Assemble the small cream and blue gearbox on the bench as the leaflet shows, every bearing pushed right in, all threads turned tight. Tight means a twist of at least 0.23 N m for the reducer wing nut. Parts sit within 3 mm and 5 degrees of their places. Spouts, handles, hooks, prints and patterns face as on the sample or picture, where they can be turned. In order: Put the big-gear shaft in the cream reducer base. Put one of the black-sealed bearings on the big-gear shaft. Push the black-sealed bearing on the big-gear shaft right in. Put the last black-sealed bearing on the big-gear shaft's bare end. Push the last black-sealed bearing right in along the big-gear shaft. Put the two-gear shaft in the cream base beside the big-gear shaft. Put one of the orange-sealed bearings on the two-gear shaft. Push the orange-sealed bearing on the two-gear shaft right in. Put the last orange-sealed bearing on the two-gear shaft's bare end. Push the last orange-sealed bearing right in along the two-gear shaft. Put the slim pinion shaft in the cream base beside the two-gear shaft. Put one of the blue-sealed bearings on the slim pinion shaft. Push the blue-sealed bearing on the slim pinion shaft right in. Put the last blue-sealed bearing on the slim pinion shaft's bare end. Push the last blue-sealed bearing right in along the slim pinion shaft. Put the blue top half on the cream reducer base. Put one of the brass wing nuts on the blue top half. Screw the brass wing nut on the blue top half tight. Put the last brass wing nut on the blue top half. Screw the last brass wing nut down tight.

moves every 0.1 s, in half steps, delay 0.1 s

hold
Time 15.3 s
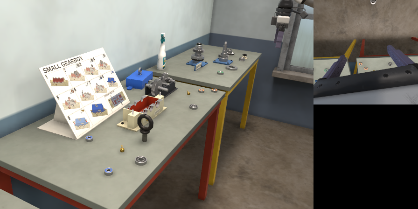C523 R639567588500600500470500405110e718538555

Re497514506
Re491534515
Re486546520
Re489536514
hold
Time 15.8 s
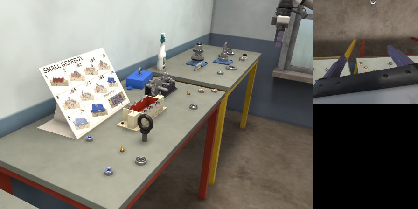C523 R639567588500600499470500405110e715546558

hold
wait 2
B501500500
B508501500
B520502500
B534503500
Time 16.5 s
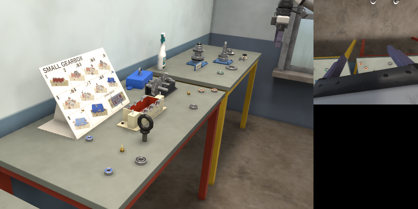C523 R637566588500600500470500405110e712546559

B546503500
B555504500
B560505500
B562505500
B561505500
